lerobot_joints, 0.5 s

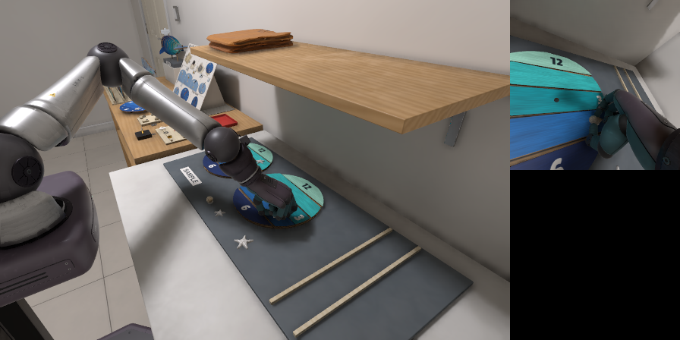R joints -50 75 -70 115 -71 -34 141, 532 -80 14, 0 0 -100, 78 -63 0, 5, tips 18 32 106, 18 60 108, 6 45 66, -10 41 59, -21 41 53. Torso joints 638. Base. Camera 224 -547 492, 41 75 -52, 86 -50 -4
{"j1.pos": -49.7, "j2.pos": 75.2, "j3.pos": -70.2, "j4.pos": 115.0, "j5.pos": -70.8, "j6.pos": -33.9, "j7.pos": 140.7, "grip.pos": 5, "thumb_x.pos": 18.1, "thumb_y.pos": 32.3, "thumb_z.pos": 106.2, "index_x.pos": 18.2, "index_y.pos": 59.8, "index_z.pos": 108.1, "middle_x.pos": 6.4, "middle_y.pos": 44.6, "middle_z.pos": 66.1, "ring_x.pos": -10.0, "ring_y.pos": 41.4, "ring_z.pos": 59.1, "little_x.pos": -21.4, "little_y.pos": 40.5, "little_z.pos": 53.2, "t1.pos": 638.4, "forward.pos": 0.0, "left.pos": 0.0, "turn_left.pos": 0.0}

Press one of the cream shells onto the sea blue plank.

{"j1.pos": -49.7, "j2.pos": 75.3, "j3.pos": -70.1, "j4.pos": 114.9, "j5.pos": -70.7, "j6.pos": -33.9, "j7.pos": 140.6, "grip.pos": 19, "thumb_x.pos": 17.1, "thumb_y.pos": 21.7, "thumb_z.pos": 106.3, "index_x.pos": 17.1, "index_y.pos": 71.5, "index_z.pos": 107.1, "middle_x.pos": 6.4, "middle_y.pos": 43.6, "middle_z.pos": 70.1, "ring_x.pos": -10.0, "ring_y.pos": 41.4, "ring_z.pos": 61.1, "little_x.pos": -21.4, "little_y.pos": 39.5, "little_z.pos": 55.2, "t1.pos": 638.5, "forward.pos": 0.0, "left.pos": 0.0, "turn_left.pos": 0.0}
